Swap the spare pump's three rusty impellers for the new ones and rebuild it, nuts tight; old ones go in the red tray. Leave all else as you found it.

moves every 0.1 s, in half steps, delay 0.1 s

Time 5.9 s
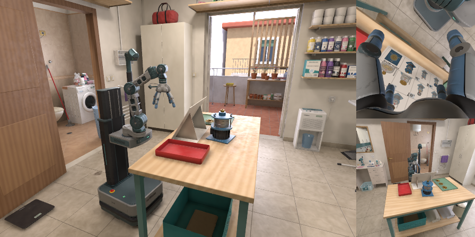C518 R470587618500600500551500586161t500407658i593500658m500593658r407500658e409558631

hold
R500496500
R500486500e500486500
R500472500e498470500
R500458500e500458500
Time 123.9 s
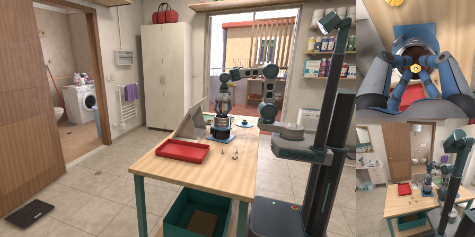C518 R578602597500600500492500400027t500477656i523500657m500523656r477500656e648526583

R500500498500618500500t500498501m500502501
R500500500500616500500t500497501m500502501
R500500500500616500500
R500500500500618498500r499500500
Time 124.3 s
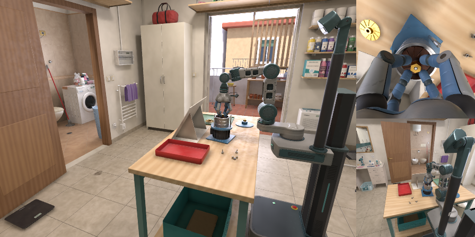C518 R578602597499600500426499433031t500475657i525500657m500525657r475500657e647525579

R500500500500618498500
R500500500500618500500r499500500
R500500500500616500500
R500500500500616500500
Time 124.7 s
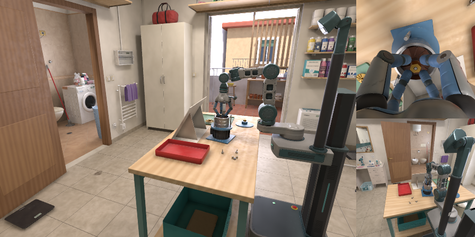C518 R578602596500600500401500514032t500474657i525500657m500525657r474500657e645525574

R500500502500618500500
R500500500500618500500
R500498500500616500500
R500500500500616500500
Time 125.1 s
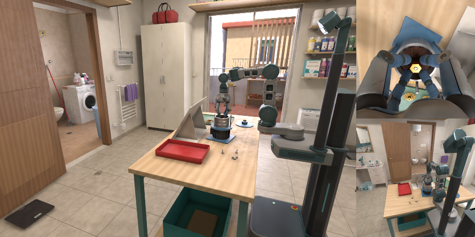C518 R578602597500600500456500590032t500474657i525500657m500525657r474500657e643526569

R500500500500618500500
R500500500500618500500
R500500500500618500500
R500500500502616500500
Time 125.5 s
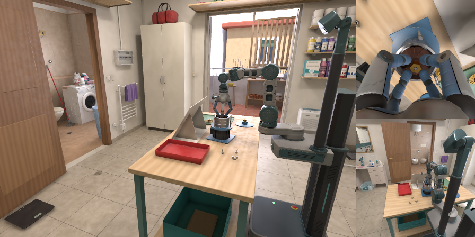C518 R578602597500600499530500595032t500474657i525500657m500525657r474500657e642526566

R500498500502616500500
R502498500500610500500
R502500500500570500500
hold
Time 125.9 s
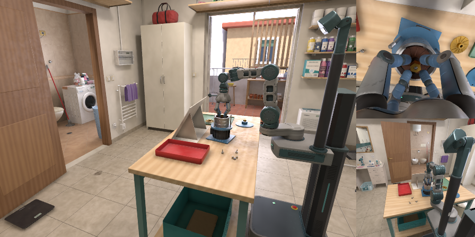C518 R578602597500600499590500544032t500474657i525500657m500525657r474500657e640526562

hold
R498500500500500500500
hold
hold
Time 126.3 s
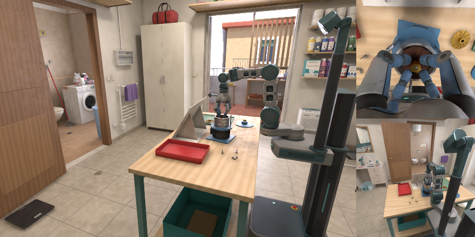C518 R578602596500600500592500540032t500474657i525500657m500525657r474500657e640526562

R502500500500494500500t500504500i496500500m500496500r505500500
R502500500500490500500
R500500502500482500500t500505500i496500500
R500500502500470500500t500505500i496500500m500496500r505500500
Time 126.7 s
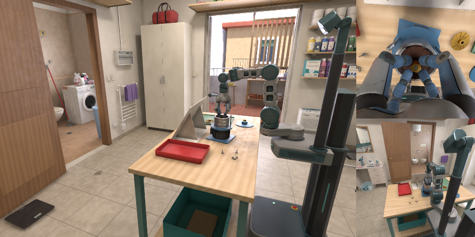C518 R578602596501600500589500545026t500478657i522500657m500522657r478500657e640526562

R500500500500438500500t500505500i496500500m500496500r505500500
R500498498500404500500t500500501i495500500m500496500r502500500
R500500500500388500500t500501500i499500500m500501500
R500500500500384500500t500508496i489500495m500489495r512500494
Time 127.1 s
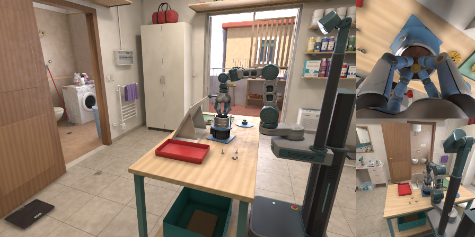C518 R578602596501600500554499584021t500480658i520500658m500520658r480500658e641526564

R500500500498384500500t500516492i479500488m500479488r522500488
R500500500498384500500t500521488i472500482m500471482r529500482
R500498500500384500500t500519489
R500498500500386500500
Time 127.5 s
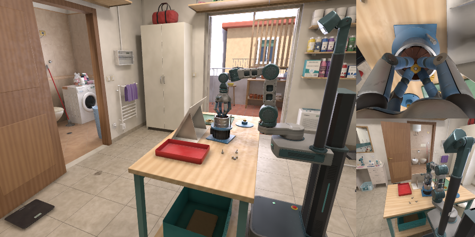C518 R578602596500600500472500596017t500482657i518500657m500518657r482500657e643526567

R500498500500386500500
R500498500500384500500i474500484
R500498500500384500500
R500498500500384500500
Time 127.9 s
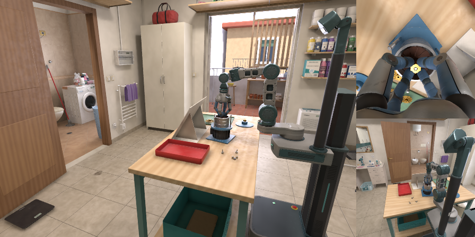C518 R578602596500600501409500542017t500482657i518500657m500518657r482500657e645525571

R500498500500384500500
R500498500500384498500
R500498500500386498500
R500498500500386500500
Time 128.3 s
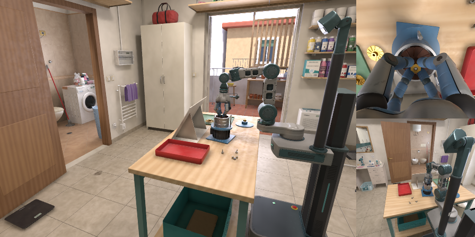C518 R578602597500600500409500459017t500482657i518500657m500518656r482500657e646525576

R500498500500384500500
R500498500500384500500
R500498500500384500500
R500498500500384500500
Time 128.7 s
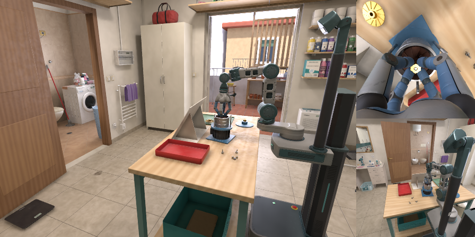C518 R578602597500600500471500404017t500482657i518500657m500518656r483500657e647525581

R500498500500386500500
R500498500500386500500
R502498500500384500500
R502498500500392500500
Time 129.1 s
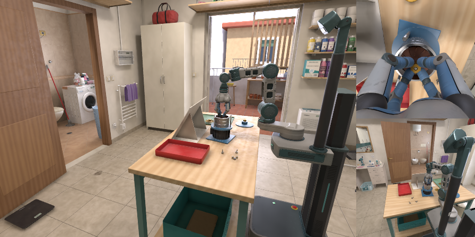C518 R578602597500600500562500421017t500482657i518500657m500518656r483500657e648526587

R502498500500432500500
hold
R502498500500496500500
hold
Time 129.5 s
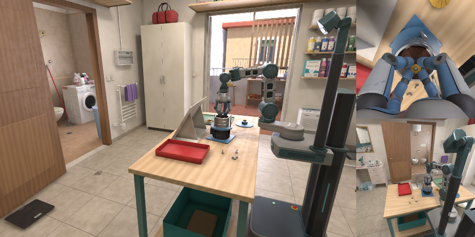C518 R578602597500600500582500443017t500482657i518500657m500518656r483500657e649526588

hold
R500498500500506500500t500514493i480500489m500479488r521500488
R500498500500518500500t500505498i493500497m500492497r507500497
R502498500500556500500t500499500i501500500m500501500r499500500e500500484
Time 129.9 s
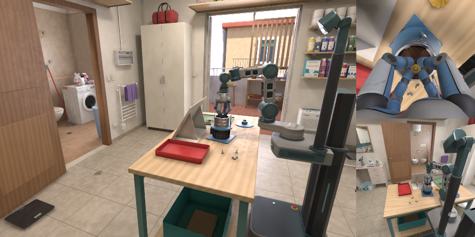C518 R578602597500600500579500439018t500482657i518500657m500518657r482500657e648526588

R502498500500596500500t500497500i503500500m500503500r497500500
R500498500500614500500t500495500i505500500m500505500r495500500
R500500502500618500500t500494500i506500500m500507500r494500500
R500500500500618500500i505500500m500505500r494500500
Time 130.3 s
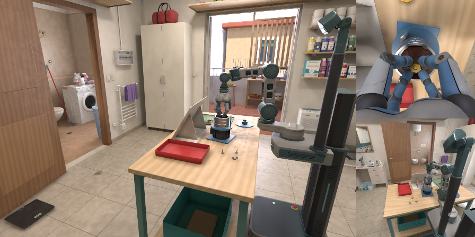C518 R578602597500600500525500403026t500478657i522500657m500522657r478500657e648526585

R500500498500618500500i503500500r497500500
R500500500500616500500m500501500
R500500500500616500500
R500500500500618498500
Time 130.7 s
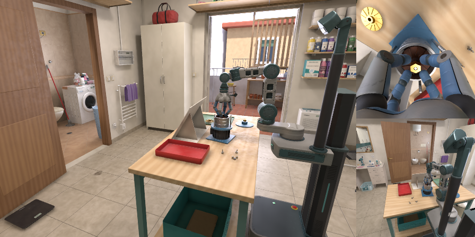C518 R578602597499600500442500418033t500474657i526500657m500526657r474500657e648526580

R500500500500618498500
R500500500500616500500
R500500500500616500500
R500500500500618500500
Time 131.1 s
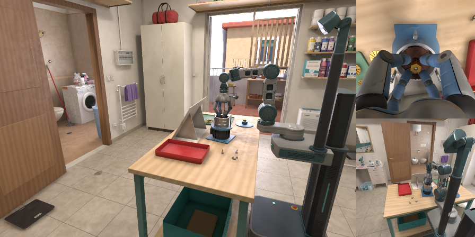C518 R578602597500600500400500491033t500474657i526500657m500526657r474500657e646526576

R500500500500618500500
R500498500500616500500
R500498500500616500500
R500500500500616500500
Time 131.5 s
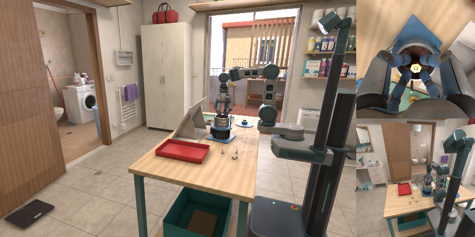C518 R578602596500600500429500570033t500474657i526500657m500526657r474500657e644526571

R500500500500618500500
R500500500500618500500
R500500500500616500500
R500500500500616500500
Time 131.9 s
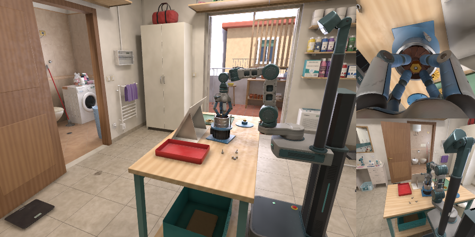C518 R578602597500600500508500600033t500474657i526500657m500526657r474500657e642526567

R500500500502616500500
R500500500502616500500
R500500500500610500500
R500500500500570500500
